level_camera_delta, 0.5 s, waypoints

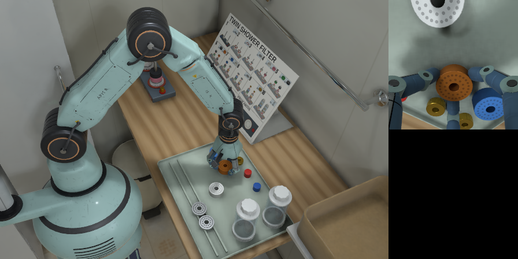R 113 1076 791, 0 100 0, -52 0 86, 44, tips 0 -29 147, 27 16 147, -27 15 147. Base. Camera 1950, 1 75 66, 100 -1 0

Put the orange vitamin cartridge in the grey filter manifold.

R500500500500500500483t500513495i483490492m517490493 B500500500
